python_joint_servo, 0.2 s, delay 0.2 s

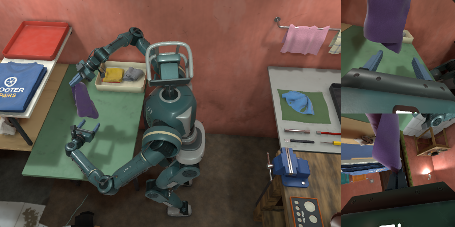R joints 113 44 -84 110 77 -56 -138, 528 -59 1213, 71 50 -50, -58 81 -1, 3. L joints 59 32 -69 78 141 -61 -85, 482 -7 945, -20 -96 -21, -98 20 0, 80. Torso joints 364. Base. Camera -60 918 2274, 6 -61 -79, -100 -8 -1
right.servo_j([1.978, 0.763, -1.464, 1.920, 1.350, -0.976, -2.417])
right.gripper.move(0.003)
left.servo_j([1.034, 0.559, -1.199, 1.364, 2.470, -1.056, -1.486])
left.gripper.move(0.080)
torso.move(0.364)
base.move(0.000, 0.000, 0.000)

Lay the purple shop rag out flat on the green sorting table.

right.servo_j([1.979, 0.763, -1.464, 1.919, 1.352, -0.976, -2.419])
right.gripper.move(0.005)
left.servo_j([1.034, 0.478, -1.241, 1.361, 2.443, -0.969, -1.472])
left.gripper.move(0.077)
